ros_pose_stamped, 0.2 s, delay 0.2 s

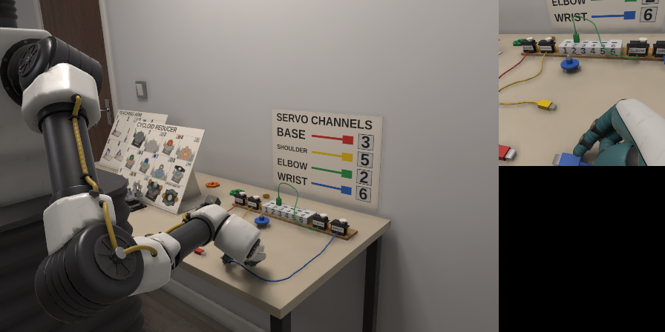R 329 -237 26, 4 66 -75, 100 -5 1, 3, tips 16 34 125, 17 60 126, 6 44 66, -10 41 58, -21 40 53. Base. Camera -272 -827 492, 73 63 -27, 65 -76 -4
pose: {position: {x: 0.3291, y: -0.2370, z: 0.0260}, orientation: {x: -0.677, y: -0.645, z: -0.260, w: 0.241}}
gripper: {position: 0.0026}
thumb: {thumb_x: 0.0156, thumb_y: 0.0341, thumb_z: 0.1246}
index: {index_x: 0.0166, index_y: 0.0597, index_z: 0.1255}
middle: {middle_x: 0.0064, middle_y: 0.0437, middle_z: 0.0658}
ring: {ring_x: -0.0097, ring_y: 0.0408, ring_z: 0.0580}
little: {little_x: -0.0211, little_y: 0.0396, little_z: 0.0528}
base: {forward: 0.0000, left: 0.0000, turn_left: 0.000}

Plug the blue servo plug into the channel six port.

pose: {position: {x: 0.3645, y: -0.2562, z: 0.0779}, orientation: {x: -0.638, y: -0.719, z: -0.230, w: 0.151}}
gripper: {position: 0.0000}
thumb: {thumb_x: 0.0166, thumb_y: 0.0422, thumb_z: 0.1226}
index: {index_x: 0.0170, index_y: 0.0511, index_z: 0.1230}
middle: {middle_x: 0.0064, middle_y: 0.0447, middle_z: 0.0632}
ring: {ring_x: -0.0097, ring_y: 0.0420, ring_z: 0.0566}
little: {little_x: -0.0213, little_y: 0.0411, little_z: 0.0516}
base: {forward: -0.0001, left: 0.0001, turn_left: 0.000}
